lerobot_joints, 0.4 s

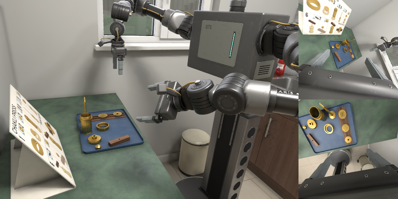R joints 124 57 -127 124 -74 11 -18, 424 -391 282, 0 0 -100, -16 -99 0, 110. L joints 67 52 -78 117 -24 0 -64, 529 94 297, 31 -87 -38, -61 -49 63, 110. Torso joints 803. Camera 867 647 577, -49 -78 -38, -86 51 5
{"right_j1.pos": 124.4, "right_j2.pos": 56.7, "right_j3.pos": -126.6, "right_j4.pos": 123.7, "right_j5.pos": -74.2, "right_j6.pos": 11.1, "right_j7.pos": -18.1, "right_grip.pos": 100, "left_j1.pos": 66.9, "left_j2.pos": 51.6, "left_j3.pos": -78.3, "left_j4.pos": 116.7, "left_j5.pos": -23.8, "left_j6.pos": 0.3, "left_j7.pos": -64.2, "left_grip.pos": 100, "t1.pos": 803.4}

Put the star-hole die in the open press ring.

{"right_j1.pos": 124.4, "right_j2.pos": 56.7, "right_j3.pos": -126.6, "right_j4.pos": 123.7, "right_j5.pos": -74.2, "right_j6.pos": 11.1, "right_j7.pos": -18.1, "right_grip.pos": 100, "left_j1.pos": 77.7, "left_j2.pos": 41.9, "left_j3.pos": -90.0, "left_j4.pos": 115.8, "left_j5.pos": -21.5, "left_j6.pos": -1.6, "left_j7.pos": -86.7, "left_grip.pos": 100, "t1.pos": 803.6}
